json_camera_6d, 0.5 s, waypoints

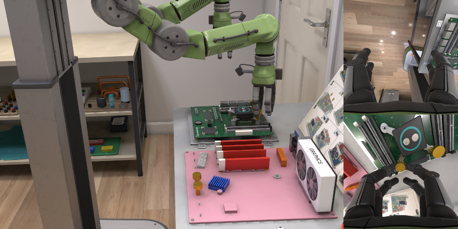R 292 -16 1287, 7 92 38, 38 -37 85, 18, tips 18 -17 147, 18 17 147, -18 13 146, -18 -13 146. L 191 -248 1569, 4 91 40, 6 40 -91, 126, tips 18 74 147, 18 -74 147, -18 -74 147, -18 74 147. Base. Camera 588, -4 -91 -41
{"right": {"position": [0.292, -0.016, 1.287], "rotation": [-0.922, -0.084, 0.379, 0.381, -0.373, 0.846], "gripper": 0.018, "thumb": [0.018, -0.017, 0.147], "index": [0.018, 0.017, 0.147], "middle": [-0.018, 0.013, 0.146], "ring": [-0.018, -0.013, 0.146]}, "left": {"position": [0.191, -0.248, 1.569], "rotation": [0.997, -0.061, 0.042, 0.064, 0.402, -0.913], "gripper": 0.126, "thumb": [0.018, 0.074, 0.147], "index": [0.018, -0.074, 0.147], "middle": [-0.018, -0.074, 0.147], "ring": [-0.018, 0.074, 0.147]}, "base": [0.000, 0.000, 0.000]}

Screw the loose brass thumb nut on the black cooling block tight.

{"right": {"position": [0.276, -0.010, 1.277], "rotation": [-0.022, -0.387, 0.922, 0.999, -0.050, 0.002], "gripper": 0.003, "thumb": [0.018, -0.011, 0.144], "index": [0.017, 0.009, 0.144], "middle": [-0.018, 0.008, 0.144], "ring": [-0.018, -0.009, 0.144]}, "left": {"position": [0.191, -0.248, 1.569], "rotation": [0.998, -0.057, 0.029, 0.050, 0.404, -0.913], "gripper": 0.126, "thumb": [0.018, 0.074, 0.147], "index": [0.018, -0.074, 0.147], "middle": [-0.018, -0.074, 0.147], "ring": [-0.018, 0.074, 0.147]}, "base": [0.000, 0.000, 0.000]}
